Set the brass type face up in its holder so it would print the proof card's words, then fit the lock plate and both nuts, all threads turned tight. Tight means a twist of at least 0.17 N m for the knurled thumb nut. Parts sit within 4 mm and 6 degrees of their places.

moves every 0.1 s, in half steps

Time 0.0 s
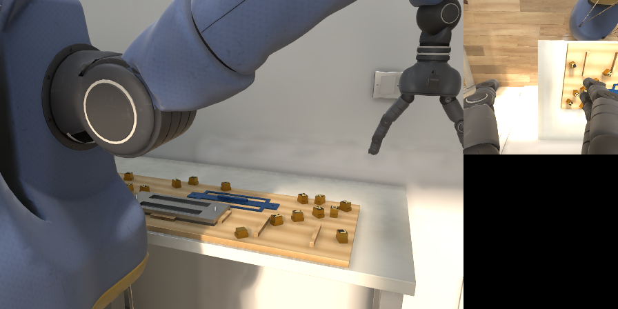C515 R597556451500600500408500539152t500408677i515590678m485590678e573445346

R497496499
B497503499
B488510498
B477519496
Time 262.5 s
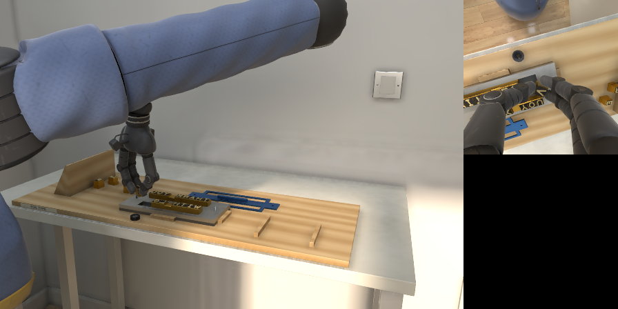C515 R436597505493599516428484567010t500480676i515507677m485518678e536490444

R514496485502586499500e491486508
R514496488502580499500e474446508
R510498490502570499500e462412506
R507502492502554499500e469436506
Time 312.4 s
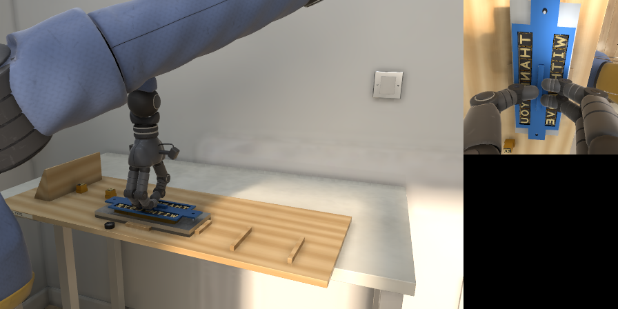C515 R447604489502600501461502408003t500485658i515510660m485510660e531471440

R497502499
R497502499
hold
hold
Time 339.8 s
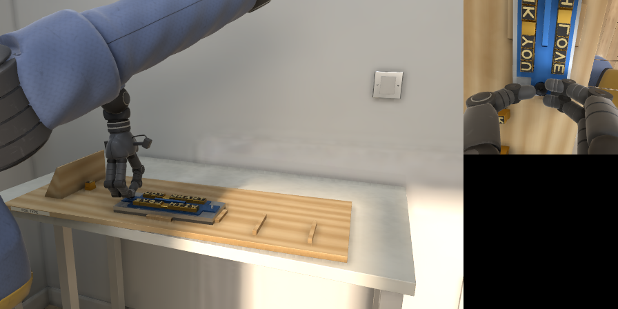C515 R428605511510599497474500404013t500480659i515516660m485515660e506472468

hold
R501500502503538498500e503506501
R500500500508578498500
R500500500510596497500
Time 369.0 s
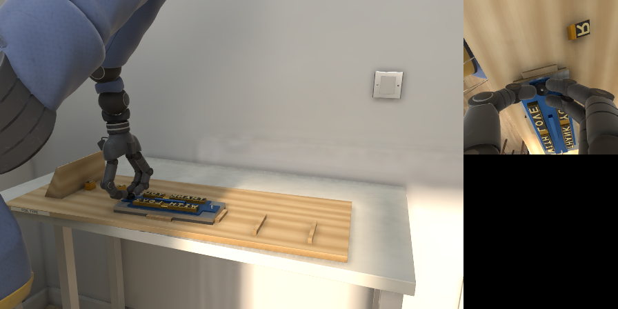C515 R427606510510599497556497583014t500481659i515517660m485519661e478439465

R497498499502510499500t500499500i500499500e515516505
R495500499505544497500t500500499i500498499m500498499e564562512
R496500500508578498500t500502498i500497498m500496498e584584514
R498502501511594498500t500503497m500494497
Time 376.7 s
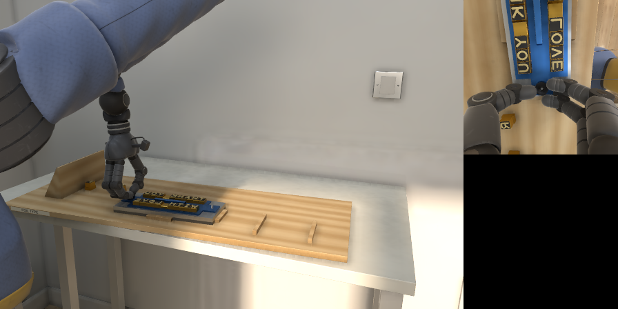C515 R427607512510599497461501408012t500482659i515519661m485513659e498462468

hold
hold
hold
R497500499502512499500
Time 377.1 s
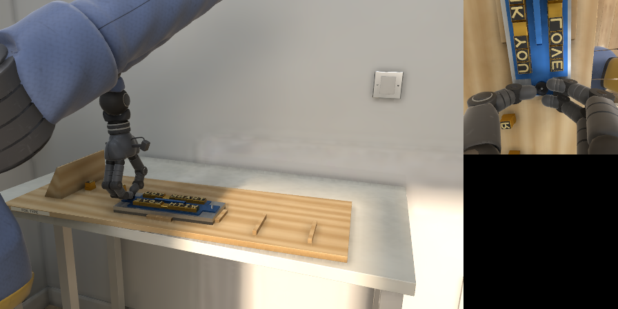C515 R427607512510599497460501408012t500481659i515519661m485513659e498461468

R497500499503522498500
R497500499502518499500
hold
hold
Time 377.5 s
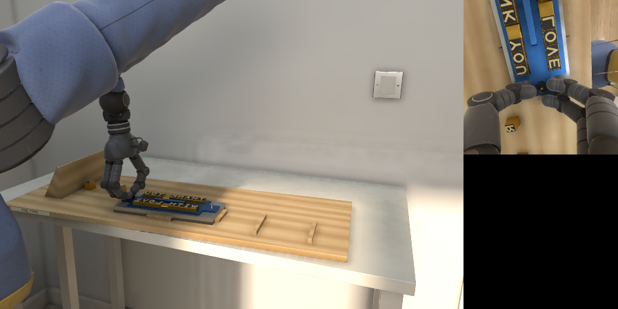C515 R428607512510599497451502413012t500481659i515519661m485513659e499462468

R497500499503512501500
R498500501504522500500
R498500501502518499500t500514491i500486494m500492496
hold
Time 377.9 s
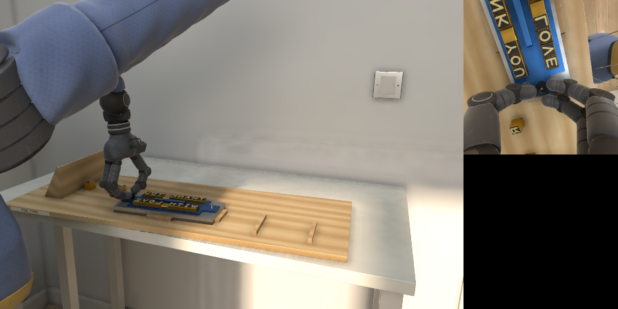C515 R428607512510599497442503418012t500481659i515519660m485512659e499463468

hold
Rt500511493i500490495m500494497
Rt500504498i500496499m500498499
Rt500499500i500501500m500501500
R497498499500496500500t500498500i500502500m500502500
R499498498498470501500t500496500i500504500m500504500e498492497
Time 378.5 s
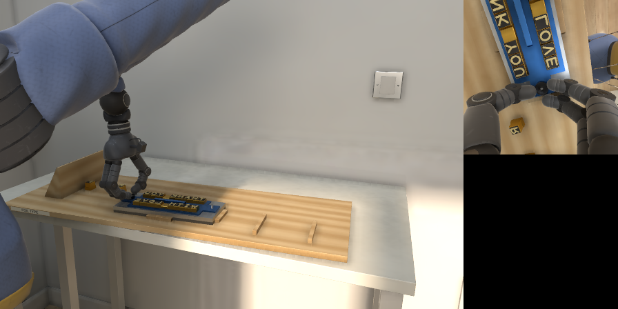C515 R428607512510599497443503418013t500481659i515519661m485513659e499463468

R501496497496442500500t500495500i500505500m500505500
R500496496494428501500t500497500i500501500m500508501
R498496497492430502500m500507501
R499498498494456501500e493492500
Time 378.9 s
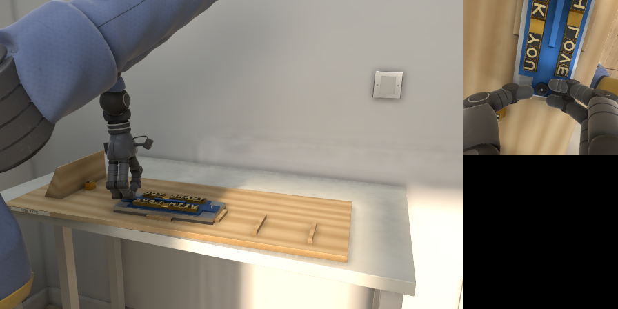C515 R428607511510599497491498400023t500476659i515522660m485521660e498460468

Rm500501500
hold
hold
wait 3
R495498499t500506500i500494500m500495500
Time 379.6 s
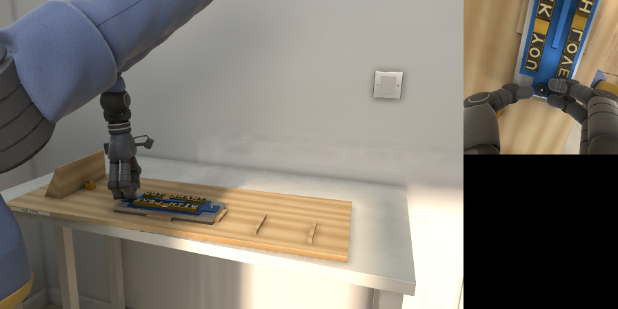C515 R428607511510599497493497400023t500476659i515522660m485522660e497459468

R493500500
R493500500i500494500m500495500
Rt500499500i500499500m500495500
Ri500499499m500495500
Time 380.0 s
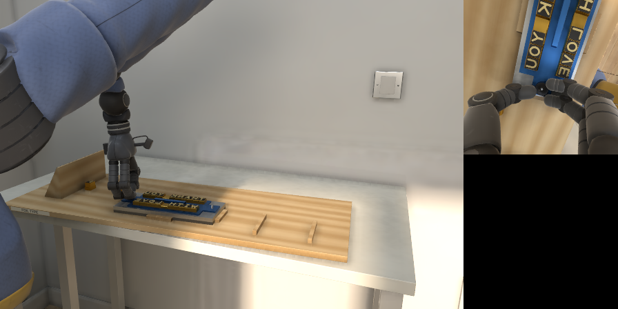C515 R427607511510599497493497400014t500481659i515518661m485516660e496459468

Rm500495500
Rt500501500i500498499m500499500
Rt500506497i500494497m500496497
Rt500510494i500490495m500493495
R496498500502502499500t500513493i500487494m500490494
R497498502502514499500
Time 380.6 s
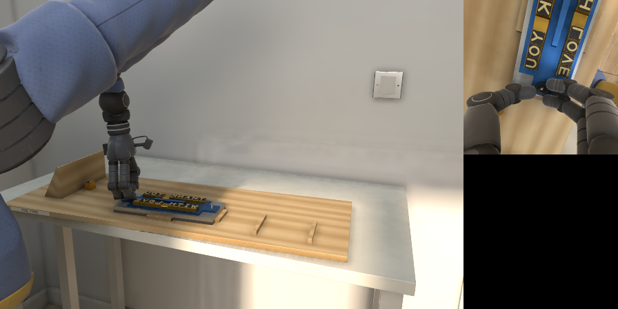C515 R427607511510599497492498400012t500481659i515518661m485514660e496459468

R498498501504528500500m500489494
R498498501506544499500i500486493
R498498501506556499500t500513492
R498498501504552500500e510512501
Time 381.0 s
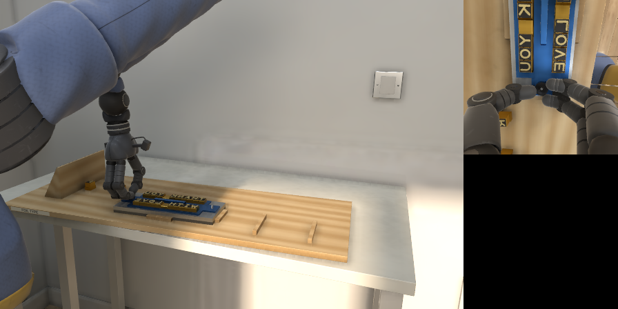C515 R427607511510599497465501406012t500481659i515518661m485513660e498462468

R498498501504540500500
R498498501503522498500
R498498501502510499500
hold
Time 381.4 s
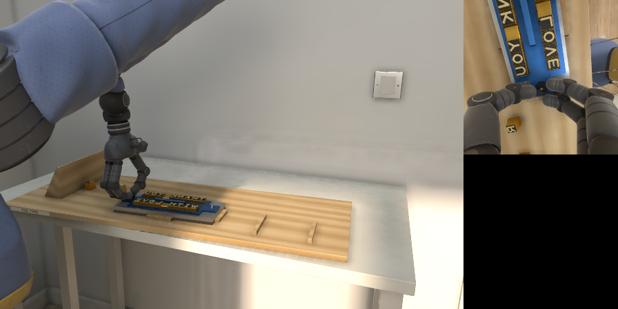C515 R428607511510599497449503414012t500481659i515518661m485514660e499462468

hold
R498498501502514499500
R498498501502524499500
R498498501502520499500
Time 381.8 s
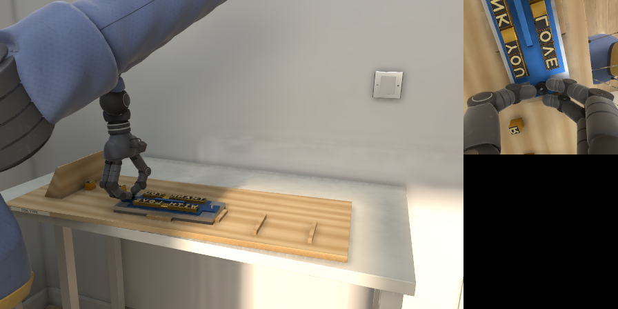C515 R428607511510599497442503419012t500481659i515518661m485514660e499463468

hold
hold
hold
R498498501502514499500
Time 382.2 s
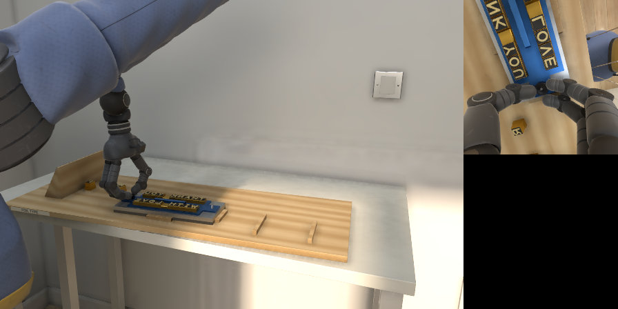C515 R428607511510599497439503420012t500481659i515518661m485514660e499463468

R498498501504524500500
R498498501504520500500
hold
hold
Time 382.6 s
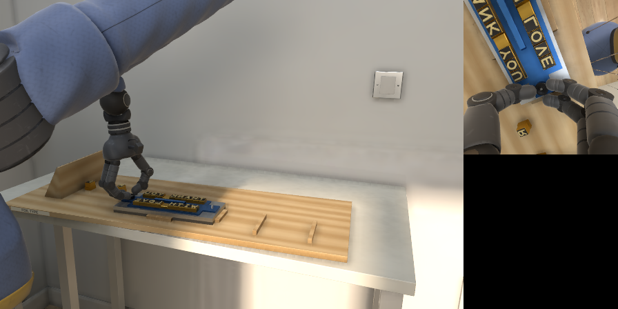C515 R428607511510600498431505427012t500481659i515518661m485514661e500464468

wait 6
Rt500511493i500488494m500491495
Rt500505497i500495498m500496498
Rt500499500i500501500m500501500
Rt500498500i500502500m500502500
Rt500496500i500503500m500504500
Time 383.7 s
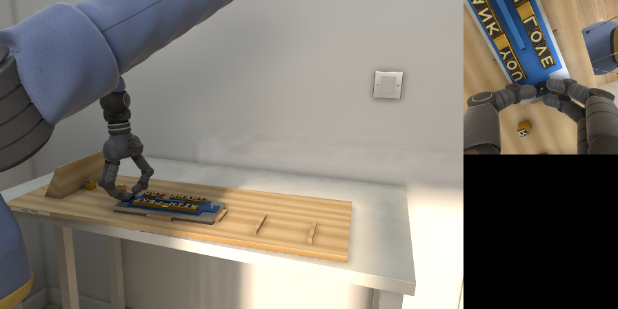C515 R428607512510600498431505428014t500481659i515519661m485515661e501464468

R497498499t500495500i500504500m500505500
R496490498t500494500i500506500m500509500
R496476498i500504499
R494454501t500498500e497472483
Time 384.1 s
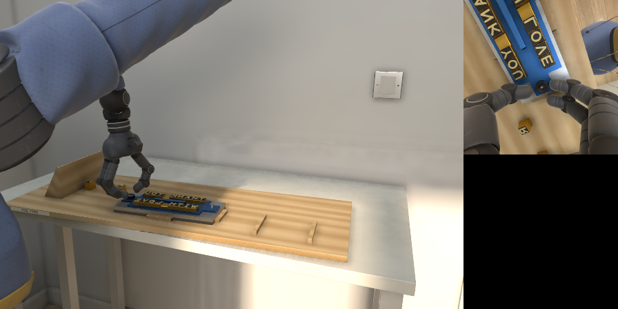C515 R428605512510599498430505428027t500474659i515524661m485523661e501463467

R488434507500496500500e491458480
R469420518498492501500e478454485
R449416532499488503500e466458497
R428432548499482503500e445468517
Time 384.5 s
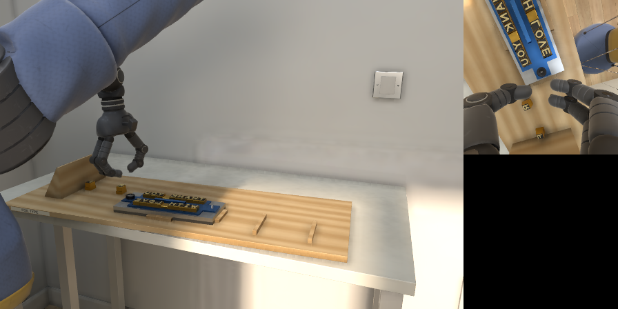C515 R422589516509600498434504425029t500474659i515525660m485525661e496453464

R413452561499478503500e429478534
R397476570500474504500e418498549
R390488574502472503500e412508555
R387496576502472503500e407512556
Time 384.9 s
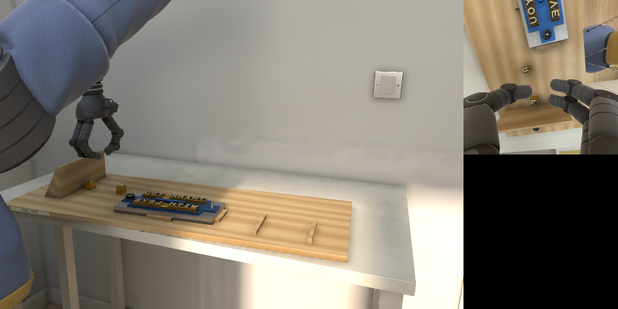C515 R404583528507600499447502415029t500474659i515525660m485525661e478450474

R387498576501472506500e405516552
R387502576501472506500e404520550
R389508575501472506500e403524549
R397522570501472506500e407534547
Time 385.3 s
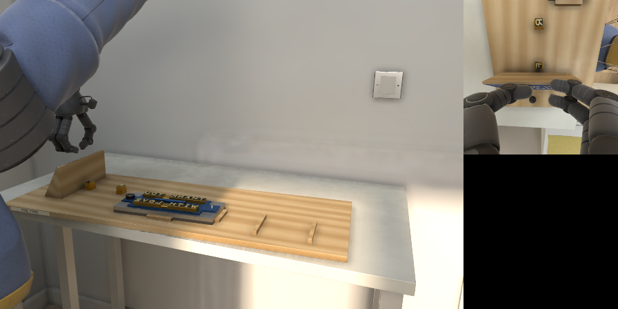C515 R378584546503600499468500405029t500474659i515525660m485525661e456453484

R408536564503476505500e414542543
R427554549502482503500
R446566535502486503500
R473564520
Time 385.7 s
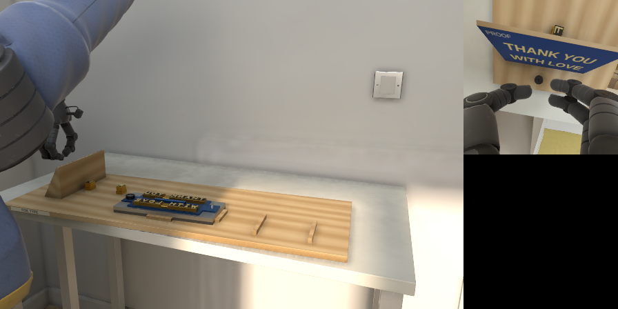C515 R362593557501600498481499402029t500474659i515525660m485525661e439463493

R489554509503496501500
R498536501503498501500
R499522498
R501508497
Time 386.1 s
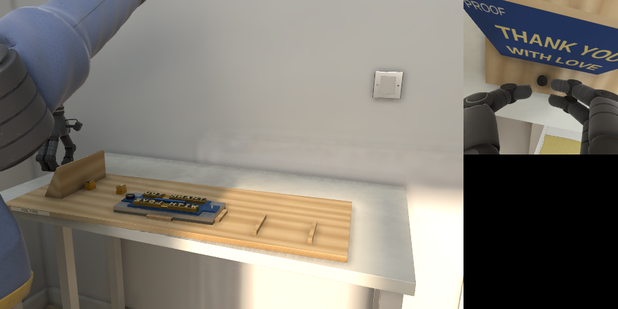C515 R360603559500600499484499401029t500474659i515525660m485525661e438469496

hold
hold
hold
hold
hold
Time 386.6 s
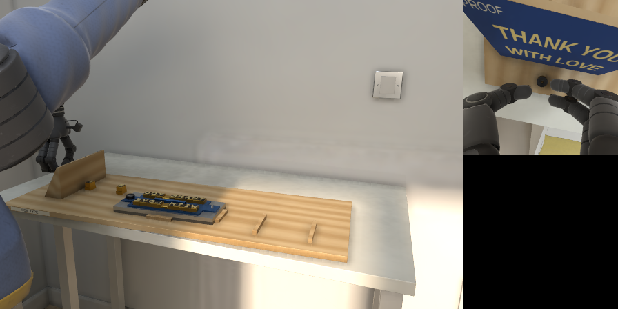C515 R360604559500600500484500401029t500474659i515525660m485525661e438469496

hold
R501498497
hold
hold
hold
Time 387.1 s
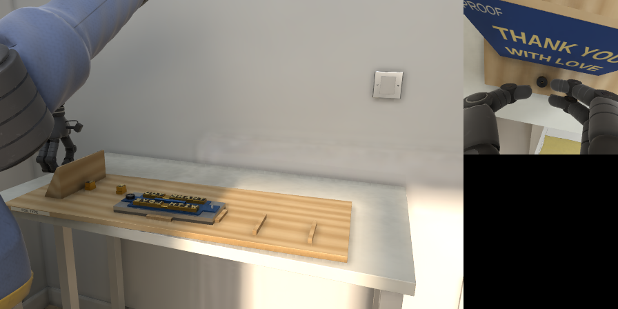C515 R360604559500600500484500401029t500474659i515525660m485525661e438469496

hold
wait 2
R501506497
R501514497
R501524497
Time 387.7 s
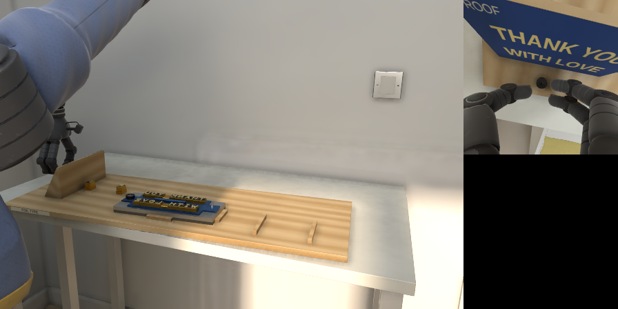C515 R360605559500600500484500401029t500474659i515525660m485525661e438470496

R499528498
R499526498
R499520498
R501514497
